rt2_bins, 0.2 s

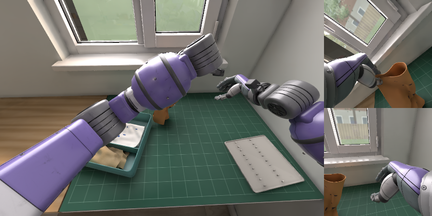R 570 -212 212, 41 50 -76, 90 -37 24, 42, tips 15 18 125, 21 75 125, 4 75 125, -12 76 121. L 600 -11 253, 25 34 -91, -94 -13 -31, 0, tips 15 -39 125, 22 -52 126, 2 -47 125, -12 -47 122. Base. Head 2 45. Camera 168 3 515, 71 3 -71, 4 -100 0

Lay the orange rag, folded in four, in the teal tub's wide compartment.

0 131 133 130 132 132 139 113 128 122 128 128 135 127 128 134 128 129 134 128 128 128 128 128 128 128 254 128 128 128 128 128 128 128 128 128 128 128 128 128 128 128 128 128
